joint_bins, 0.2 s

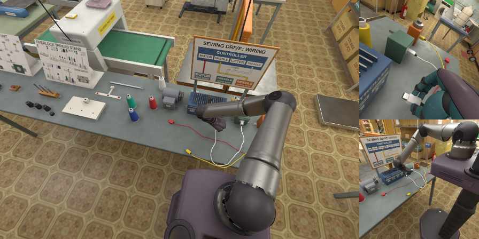R joints 16 88 49 92 74 -84 -4, 516 46 75, 18 0 -98, -1 -100 0, 12, tips 15 32 124, 24 59 126, 7 60 125, -10 43 56, -22 41 51. Torso joints 884. Base. Camera 8 170 953, 49 12 -86, 23 -97 0

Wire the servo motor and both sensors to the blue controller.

124 132 129 110 130 128 118 0 128 128 128 128 128 128 128 128 128 128 128 128 128 128 128 126 128 128 128
